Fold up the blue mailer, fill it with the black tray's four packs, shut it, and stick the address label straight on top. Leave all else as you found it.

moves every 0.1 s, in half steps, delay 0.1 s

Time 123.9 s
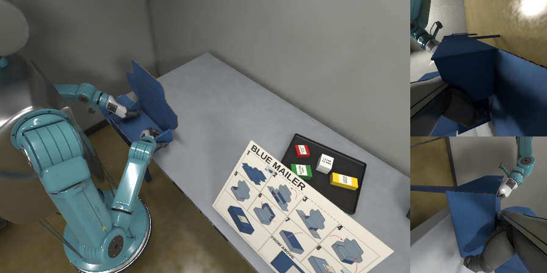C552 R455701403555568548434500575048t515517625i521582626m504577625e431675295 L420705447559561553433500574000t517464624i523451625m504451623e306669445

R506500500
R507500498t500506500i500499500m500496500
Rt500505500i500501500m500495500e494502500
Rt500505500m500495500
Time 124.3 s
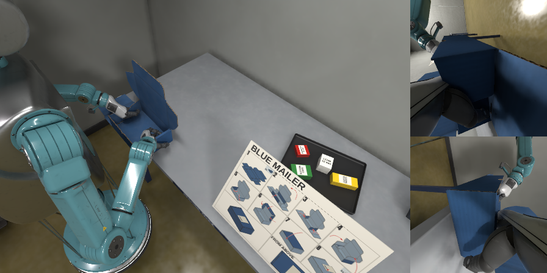C552 R456701403555568548434500575045t515519625i521581626m504576625e431674295 L420705447559561553433500574000t517464624i523451625m504451623e306669445

R501502501t500505500m500501500
Rm500501500
Rt500505500
Rt500505500i500500499
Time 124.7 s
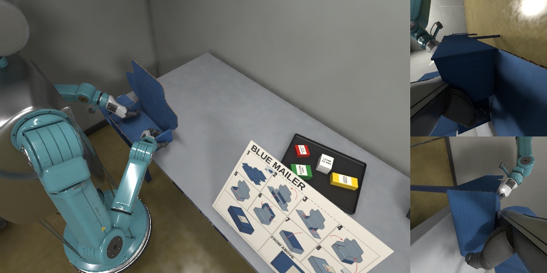C552 R456701403555568548434500575040t515524625i521582626m504576625e430675295 L420705447559561553433500574000t517464624i523451625m504451623e306669445

Rt500505500
Rt500505500
Rt500504500
Rt500504500i500499501
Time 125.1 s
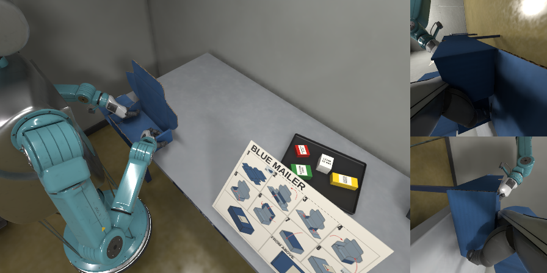C552 R456701403555568548434500575035t515530625i521583625m504576625e430675295 L420705447559561553433500574000t517464624i523451625m504451623e306669445

Rt500504500
Rt500504500
Rt500504500i500500499
Rt500504500
